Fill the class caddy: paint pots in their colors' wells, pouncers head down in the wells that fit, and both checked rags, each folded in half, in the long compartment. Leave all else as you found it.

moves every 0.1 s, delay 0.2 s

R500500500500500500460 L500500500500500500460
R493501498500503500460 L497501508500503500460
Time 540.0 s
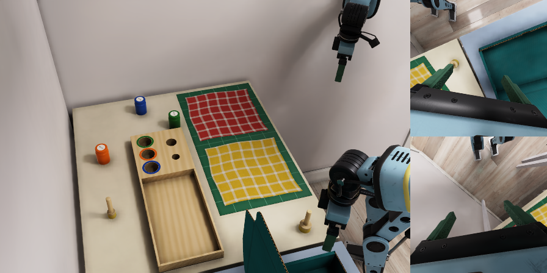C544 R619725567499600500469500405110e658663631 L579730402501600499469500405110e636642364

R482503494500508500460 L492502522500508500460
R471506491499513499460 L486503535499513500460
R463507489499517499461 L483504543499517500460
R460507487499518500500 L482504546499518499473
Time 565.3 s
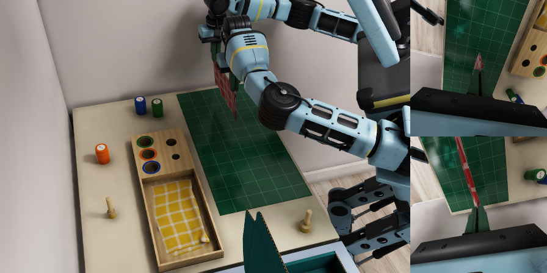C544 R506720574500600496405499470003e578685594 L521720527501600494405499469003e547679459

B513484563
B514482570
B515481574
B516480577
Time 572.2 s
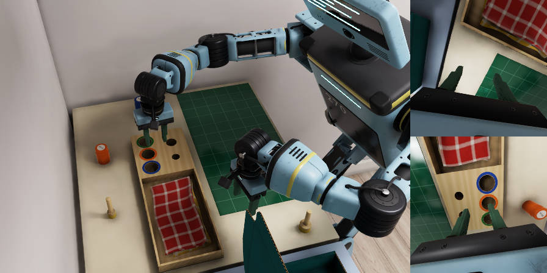C544 R458743497499600499407499463043e506698557 L530743433498600498467502594069e593689388

R478496523501498500500 L522496511500533499500e509496493
R478497522501498500500 L522495511500533499500
R479496521501497501500 L522495511501532499500
R483498518 L519497509501526498500
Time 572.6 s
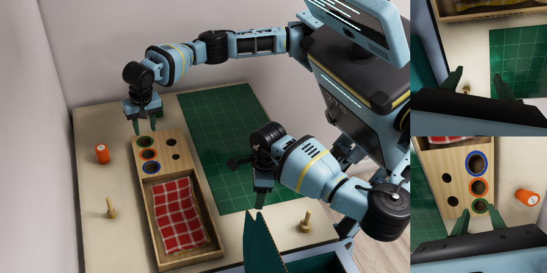C544 R448741507499600500409499459043e506695557 L539740438498600499516502599069e597688386

R487497513 L513498506500518499500
R493499507500499500500 L506499503500510499500
L502500501
L500500500500500500500
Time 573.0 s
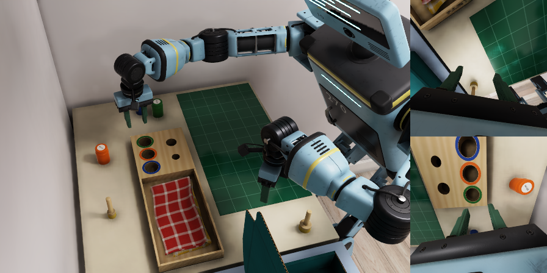C544 R443740513499600501410499457043e506694556 L545739441500600500544500590069e598688384

hold
B501500501
B505500510
B514499526
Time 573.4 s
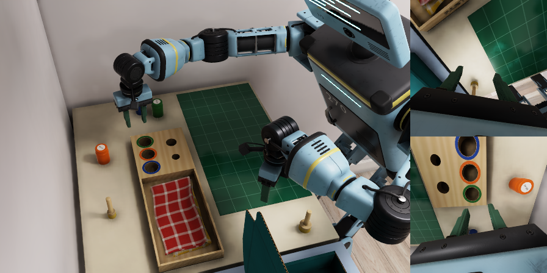C544 R443740513498600501410499456043e506694556 L546739440499600500544500590069e598688384

B524498543
B532498556
B536499563
B536499564
